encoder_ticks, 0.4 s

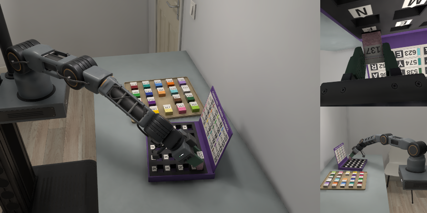R joints 45 78 34 42 41 -65, 641 -465 76, 68 -7 -73, 10 99 0, 33. Torso joints 525. Base. Camera 383 -1138 804, 15 79 -59, 98 -18 2
2560,2931,2433,2524,2509,1311,33,525,0,0,2048

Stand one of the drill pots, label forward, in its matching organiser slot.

2558,2951,2407,2520,2512,1318,30,525,0,0,2048
